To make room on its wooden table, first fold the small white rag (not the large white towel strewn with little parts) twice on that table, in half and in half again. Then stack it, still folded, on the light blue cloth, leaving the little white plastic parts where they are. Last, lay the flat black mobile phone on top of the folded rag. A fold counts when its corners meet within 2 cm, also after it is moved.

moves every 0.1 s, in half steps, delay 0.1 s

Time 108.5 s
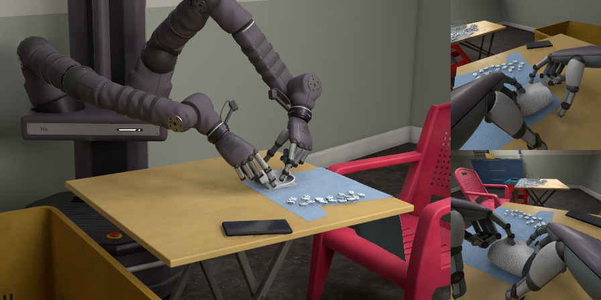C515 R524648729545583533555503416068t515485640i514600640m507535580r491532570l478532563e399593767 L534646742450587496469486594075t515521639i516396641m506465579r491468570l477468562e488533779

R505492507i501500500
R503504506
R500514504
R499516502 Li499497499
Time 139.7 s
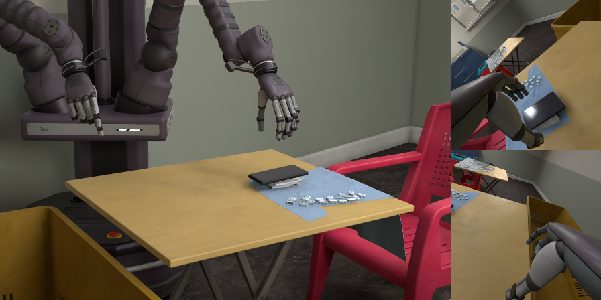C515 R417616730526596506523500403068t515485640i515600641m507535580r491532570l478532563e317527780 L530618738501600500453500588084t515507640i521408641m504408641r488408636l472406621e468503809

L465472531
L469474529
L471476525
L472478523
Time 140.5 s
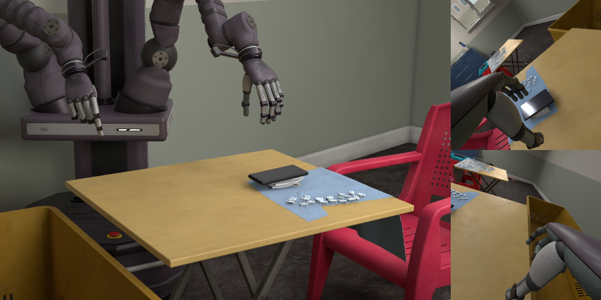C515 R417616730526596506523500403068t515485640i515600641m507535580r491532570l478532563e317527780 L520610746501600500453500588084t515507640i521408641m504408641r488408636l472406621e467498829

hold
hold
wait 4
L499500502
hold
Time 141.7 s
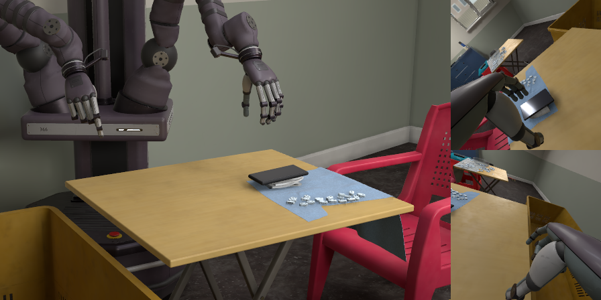C515 R417616730526596506523500403068t515485640i515600641m507535580r491532570l478532563e317527780 L520610746500600500453500588084t515507640i521408641m504408641r488408636l472406621e467498829

hold
hold
hold
hold
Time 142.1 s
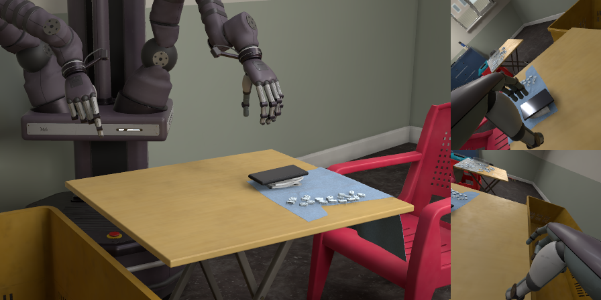C515 R417616730526596506523500403068t515485640i515600641m507535580r491532570l478532563e317527780 L520610746500600501453500588084t515507640i521408641m504408641r488408636l472406621e467498829

hold
hold
hold
hold
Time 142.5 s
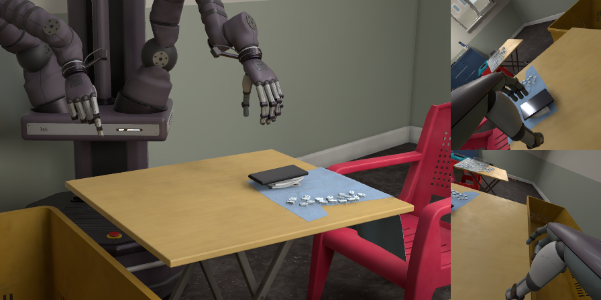C515 R417616730526596506523500403068t515485640i515600641m507535580r491532570l478532563e317527780 L520610746500600500453500588084t515507640i521408641m504408641r488408636l472406621e467498829

done
